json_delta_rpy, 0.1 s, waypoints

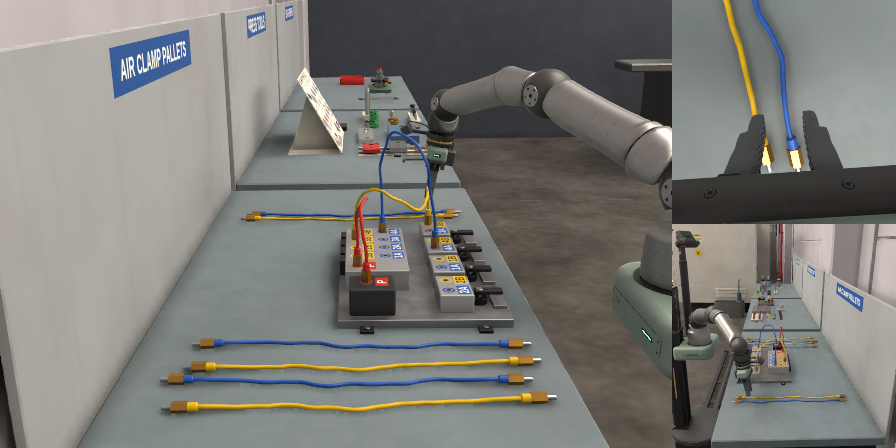R 414 -642 63, 17 -2 -99, -11 -99 0, 32. Base. Camera 587 1189 552, 3 -95 -30, -100 -3 -2

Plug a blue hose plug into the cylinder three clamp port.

{"arm": {"position": {"x": -0.4, "y": -0.6, "z": -7.0}, "rotation": {"roll": 0.0, "pitch": 0.0, "yaw": 0.1}}, "base": {"forward": 0.0, "left": -0.3, "turn_left": 0.0}}
